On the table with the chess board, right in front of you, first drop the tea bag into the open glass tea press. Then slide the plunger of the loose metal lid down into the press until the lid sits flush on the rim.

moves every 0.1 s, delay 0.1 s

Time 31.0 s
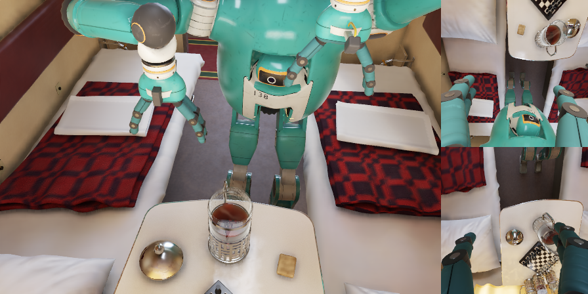C544 R475627390500600500599500488126t500425646i512574647m488574647e427589444 L552597390499600500401500514126t500575645i512426647m488426647e621554417

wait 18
L500501499t500499500i500501500m500501500
L499507494500501500500t500491500i500509500m500509500
L497515487t500488500i500512500m500512500
L495525477500502500500t500489500i500511500m500511500
L493533469500503500500t500492500i500511500m500511500
L493537467500504500500t500493500i500511500m500511500
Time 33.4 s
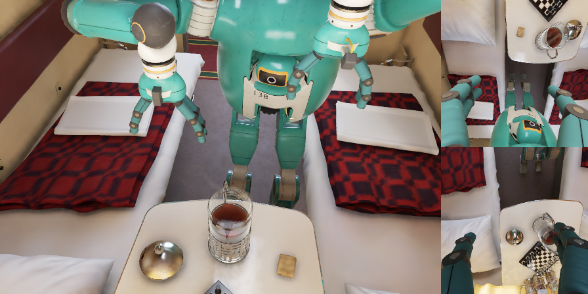C544 R475627390500600500599500488126t500425646i512574647m488574647e427589444 L551604384499600500401500515109t500564646i512438647m488438647e619557414

L493539466500504500500t500494500i500511500m500511500
L493540467500503500500t500494500i500511500m500511500e484520485
L493541468499503500500t500494500i500511497m500511497
L493542469499504500500t500493500i500511493m500511493
L494544471499503500500t500492500i500512487m500512487
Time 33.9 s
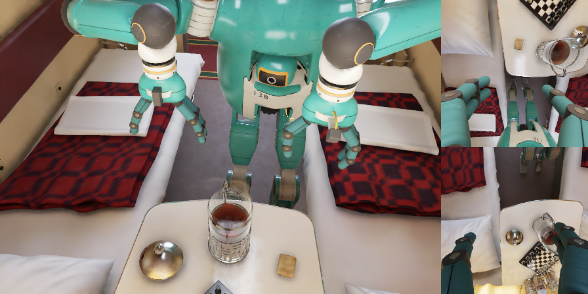C544 R475627390500600500599500488126t500425646i512574647m488574647e427589444 L547623367500600501402500521086t500555646i512452647m488452647e610569405

L495546475499502500500t500491497i500510486m500510486
L495547477500503500500t500491493i500504493m500504493
L495548479500503500500t500491491i500502496m500502496
L496548482499502500500t500491489
L497547486t500496494
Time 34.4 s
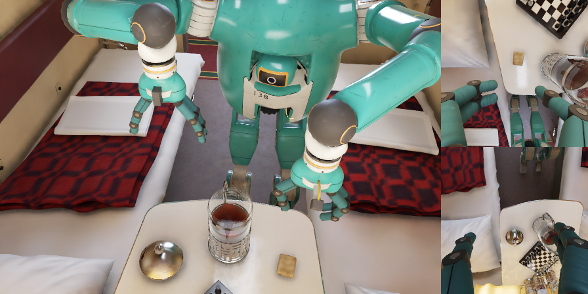C544 R475627390500600500599500488126t500425646i512574647m488574647e427589444 L543648353500600501404500527058t500542642i512467632m488467632e601586398

L498544488499501500500t500497495i500500499m500500499
L498536491t500498496
L498528494500501500500t500498499i500501499m500501499
L499520497t500497501i500504499m500504499
L500514498t500499499i500499500m500499500
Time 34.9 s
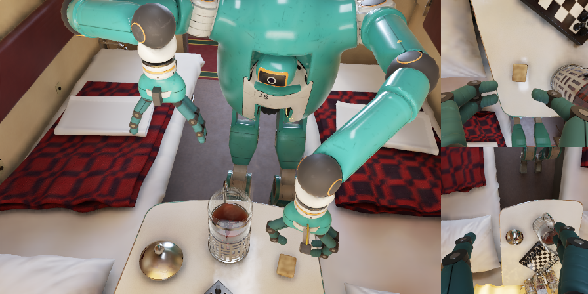C544 R475627390500600500599500488126t500425646i512574647m488574647e427589444 L542672346500600500404500529049t500534631i512468631m488468631e595600396

L500506499499501500500i500499501m500499501
L500502500
Li500499500m500499500
hold
R500501499t500504500i500496500m500496500 L500501500
R498506493t500512500i500488500m500488500 L499504501
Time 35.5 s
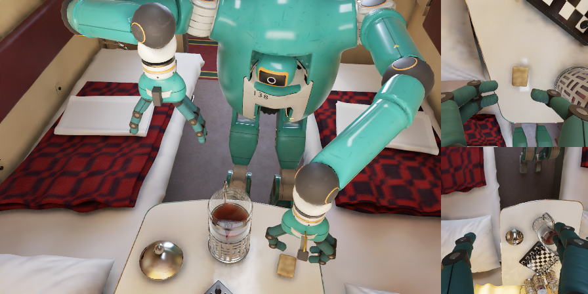C544 R475627390500600500599500488126t500425646i512574647m488574647e427589444 L541677345500600500405500530048t500533630i512468631m488468631e595602395

R496513485 L497507501
R493522475t500510499i500490499m500490499 L496511501e494503501
R491529467t500507499i500490499m500490499 L496513501
R490533462t500506500i500489500m500489500 L496515501
R490534461t500506500i500488500m500488500 L496517502
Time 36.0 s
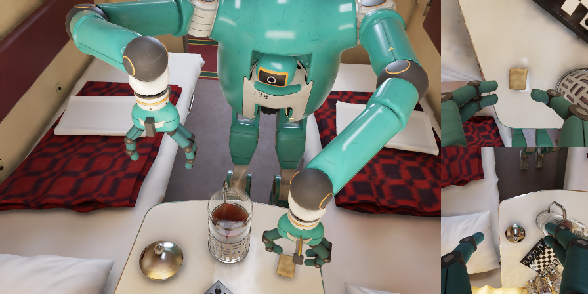C544 R471638377500600501599500488099t500441645i512556646m488556646e429594439 L540682346500600500405500530048t500533630i512468631m488468631e593604396

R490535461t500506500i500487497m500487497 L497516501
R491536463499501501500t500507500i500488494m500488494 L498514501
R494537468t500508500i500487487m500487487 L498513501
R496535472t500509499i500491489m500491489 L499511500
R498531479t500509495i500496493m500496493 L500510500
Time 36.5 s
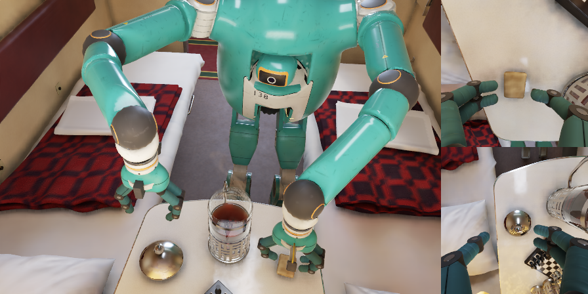C544 R467656359500600501599500487072t500449646i512538640m488538640e438604428 L538690346500600500405500530048t500533630i512468631m488468631e590610396

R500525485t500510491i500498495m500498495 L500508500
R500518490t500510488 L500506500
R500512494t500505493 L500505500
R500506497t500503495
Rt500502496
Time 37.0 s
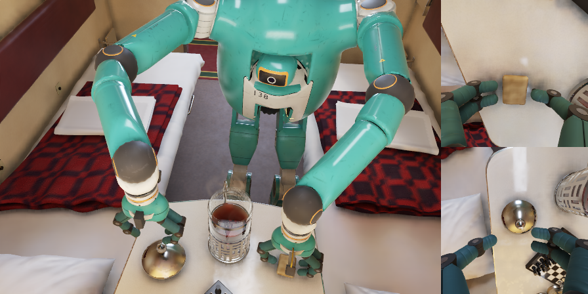C544 R466669351500600501599500487051t500464634i512532631m488532631e445610423 L538694346500600500405500530048t500533630i512468631m488468631e589612396

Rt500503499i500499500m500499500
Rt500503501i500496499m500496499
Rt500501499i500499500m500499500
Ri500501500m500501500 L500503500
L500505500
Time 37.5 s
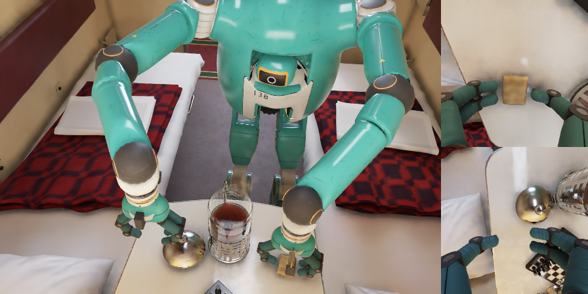C544 R466669351500600500599500487046t500467631i512530630m488530630e445610423 L538694346500600500405500530048t500533630i512468631m488468631e589613396

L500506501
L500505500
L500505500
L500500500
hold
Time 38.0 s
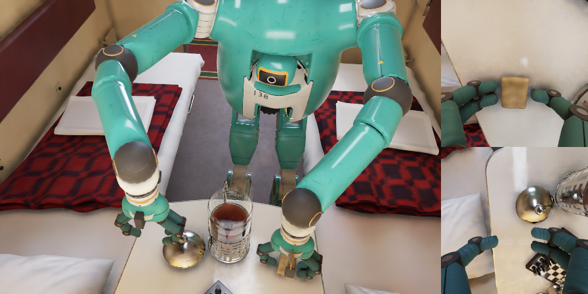C544 R466669351500600500599500487048t500467630i512532630m488532630e445610423 L538696347500600500405500530048t500533629i512468630m488468630e589614396

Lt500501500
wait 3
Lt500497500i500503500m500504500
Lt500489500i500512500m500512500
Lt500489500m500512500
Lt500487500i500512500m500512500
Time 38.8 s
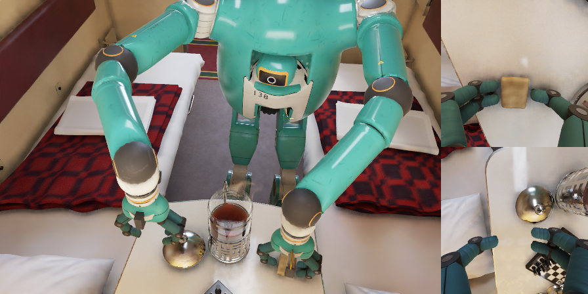C544 R466669351500600500599500487048t500467630i512532630m488532630e445610423 L538696347500600500405500530042t500530630i512471630m488472630e589614396

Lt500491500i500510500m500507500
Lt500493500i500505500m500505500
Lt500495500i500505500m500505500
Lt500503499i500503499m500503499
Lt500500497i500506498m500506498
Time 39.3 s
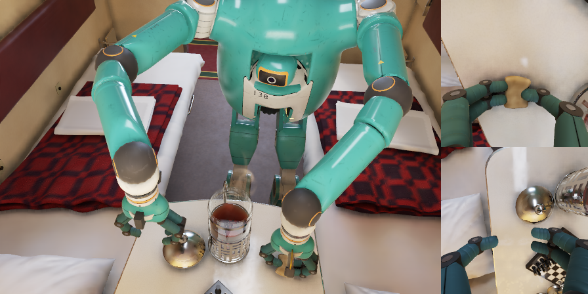C544 R466669351500600500599500487048t500467630i512532630m488532630e445610423 L538696347500600500405500530019t500518630i512482631m488482631e589614396

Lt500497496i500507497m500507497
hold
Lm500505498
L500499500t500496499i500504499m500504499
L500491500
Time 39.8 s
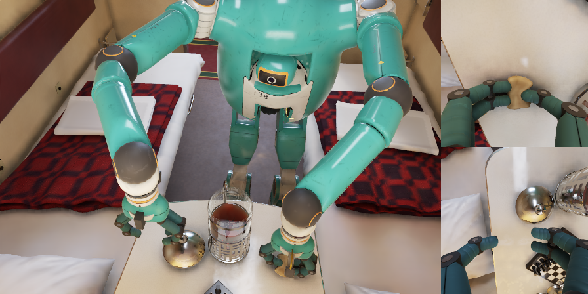C544 R466669351500600500599500487048t500467630i512532630m488532630e445610423 L538696347500600500405500530014t500518628i512488629m488487629e589614396

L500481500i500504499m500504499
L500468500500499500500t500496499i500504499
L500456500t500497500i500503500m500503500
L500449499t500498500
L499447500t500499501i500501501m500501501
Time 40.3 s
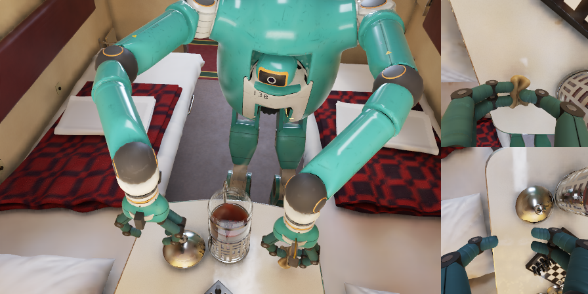C544 R466669351500600500599500487048t500467630i512532630m488532630e445610423 L538685346500600500404500530008t500516628i512491629m488491629e592605396

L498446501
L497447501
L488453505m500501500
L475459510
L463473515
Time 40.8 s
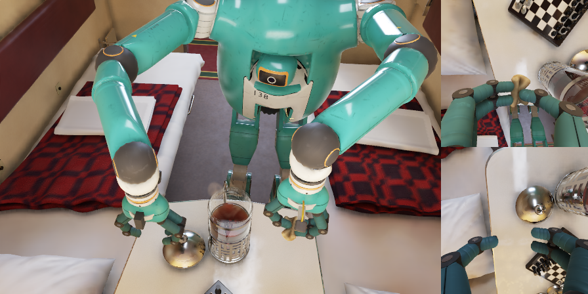C544 R466669351500600500599500487048t500467630i512532630m488532630e445610423 L536653347500600500405500530007t500515629i512491630m488491630e591590398

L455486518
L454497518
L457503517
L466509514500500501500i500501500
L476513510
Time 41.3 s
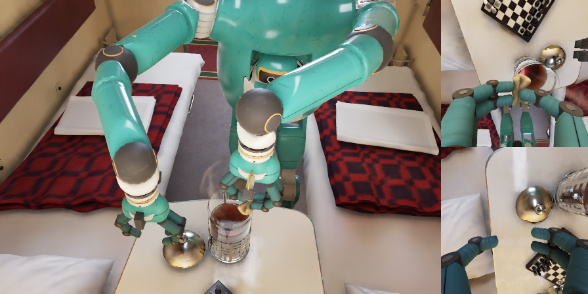C544 R466669351500600500599500487048t500467630i512532630m488532630e445610423 L516646356501600500404501530007t500515629i512491630m488491630e572590404

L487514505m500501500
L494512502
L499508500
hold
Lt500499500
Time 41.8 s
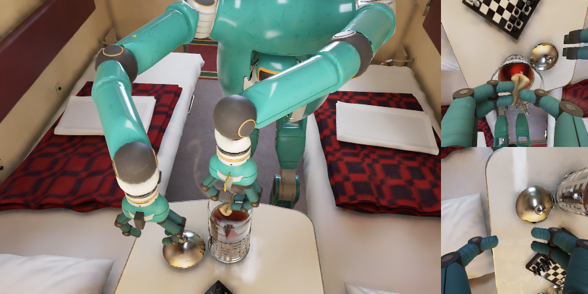C544 R466669351500600500599500487048t500467630i512532630m488532630e445610423 L507652361500600500404500530007t500515629i512492630m488492631e566594406

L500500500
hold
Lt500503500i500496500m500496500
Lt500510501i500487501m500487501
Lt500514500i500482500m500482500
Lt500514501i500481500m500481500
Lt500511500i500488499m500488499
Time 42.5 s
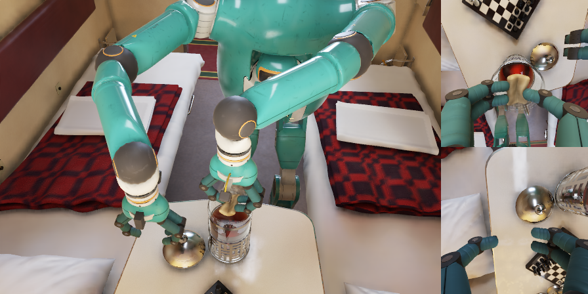C544 R466669351500600500599500487048t500467630i512532630m488532630e445610423 L507653360500600500404500530025t500524630i512481631m488481631e566594406

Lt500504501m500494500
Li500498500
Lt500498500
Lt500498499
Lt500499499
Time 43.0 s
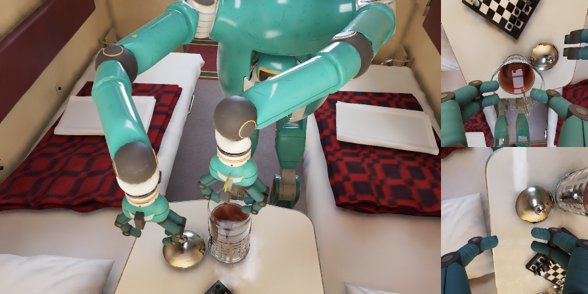C544 R466669351500600500599500487048t500467630i512532630m488532630e445610423 L507653360500600500404500530045t500532631i512470631m488470631e566594406

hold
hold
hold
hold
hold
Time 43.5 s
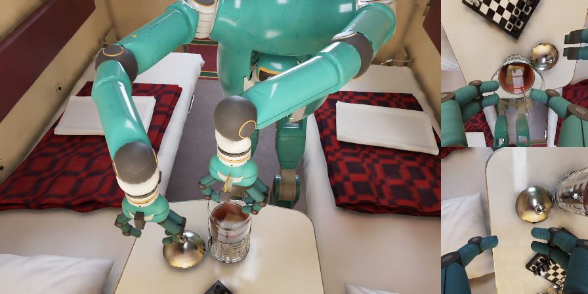C544 R466669351500600500599500487048t500467630i512532630m488532630e445610423 L507653360500600500404500530044t500531630i512470631m488470631e566594406

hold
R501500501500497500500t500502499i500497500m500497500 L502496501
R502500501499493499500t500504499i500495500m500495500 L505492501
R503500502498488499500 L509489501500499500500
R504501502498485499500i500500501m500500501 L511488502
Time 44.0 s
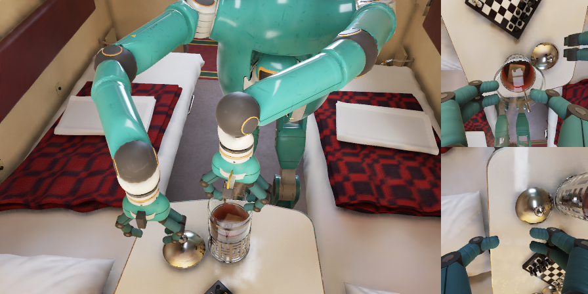C544 R467669351501600499600499494043t500469629i512529630m488529630e444610423 L508650361500600500404500530044t500531630i512470631m488470631e568593406

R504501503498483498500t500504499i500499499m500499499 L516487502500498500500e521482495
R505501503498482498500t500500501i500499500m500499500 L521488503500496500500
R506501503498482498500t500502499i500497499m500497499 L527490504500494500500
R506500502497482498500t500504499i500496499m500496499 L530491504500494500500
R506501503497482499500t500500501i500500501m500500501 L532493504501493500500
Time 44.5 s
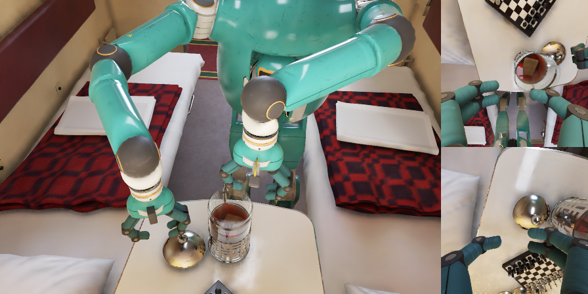C544 R470669353505600496596496527037t500472629i512527630m488527630e441611425 L520644362500600499403500523044t500531630i512470631m488470631e581584402

R506502504498482499500t500499501i500501501m500501501 L532493505501493500500
R506502503498482498500 L530493505500493500500
R506501503498482498500 L528493504500494500500
R506501504498482498500 L526494504501494499500
R507502504498482498500 L525494504501494499500
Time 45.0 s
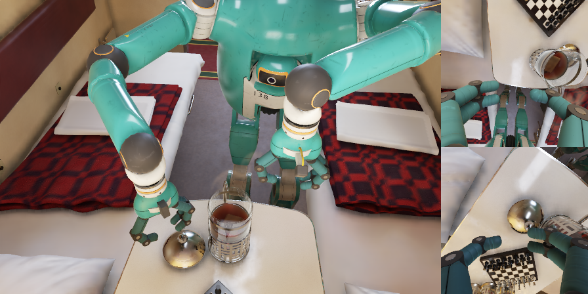C544 R473670354510599493581496559037t500472630i512527631m488527631e439612427 L536640364499600500401499510044t500531630i512470631m488470631e600577401

R508502503497482498500 L523495503500495500500
R508502503497482498500 L521495503500496500500
R507503504498482499500 L519495503500496500500
R507503504498482499500 L517496502500496500500
R508502504498483498500 L515497502501497500500
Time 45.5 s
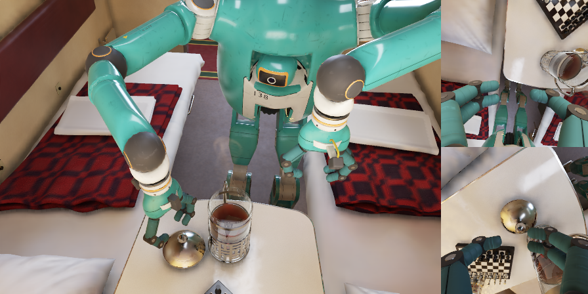C544 R477671356515599493556498583038t500472630i512527631m488527631e437614429 L548637366500600499400500501044t500531630i512470631m488470631e613574403

R508502503498485498500 L513497502501497500500e510495504
R506502503498487499500 L511497502500497500500
R505502503499490499500 L509497502
R503502502500493499500 L507499501500498499500
R502501500499495499500 L505499500
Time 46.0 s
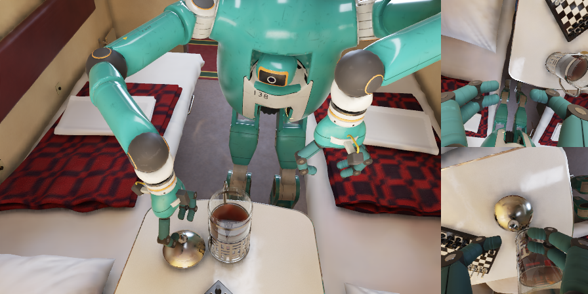C544 R481672358519598494533499594038t500472630i512527631m488527631e437615429 L554636366500600500400500496044t500531630i512470631m488470631e619572405

hold
R500500501
hold
R500500500 L500500500
hold
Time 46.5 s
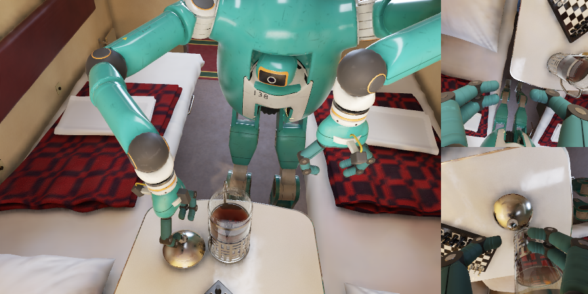C544 R482672358520598494530500595038t500472630i512527631m488527631e437615429 L555636366500600500400500495044t500531630i512470631m488470631e620571405

hold
hold
hold
R500508499
R499516499
